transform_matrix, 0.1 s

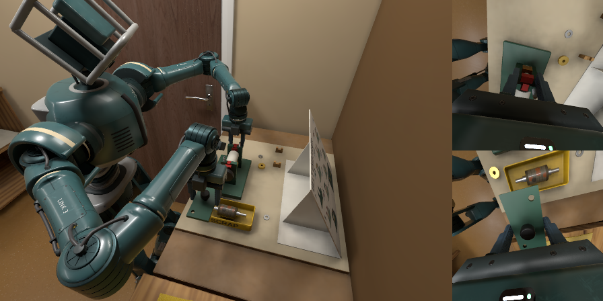R 390 -141 191, 0 0 -100, 100 -10 0, 62. L 435 196 134, 1 2 -100, 100 -9 0, 34. Base. Camera 512 -564 715, -12 77 -63, 99 17 2
right matrix: 0.096 0.995 -0.003 0.390 0.995 -0.096 0.001 -0.141 0.001 -0.003 -1.000 0.191; gripper: 0.062
left matrix: 0.095 0.995 0.006 0.435 0.995 -0.095 0.015 0.196 0.016 0.005 -1.000 0.134; gripper: 0.034
base: 0.000 0.000 0.000

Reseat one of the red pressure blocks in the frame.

right matrix: 0.096 0.995 -0.003 0.389 0.995 -0.096 0.001 -0.139 0.001 -0.003 -1.000 0.193; gripper: 0.053
left matrix: 0.095 0.995 0.007 0.435 0.995 -0.095 0.016 0.196 0.016 0.006 -1.000 0.136
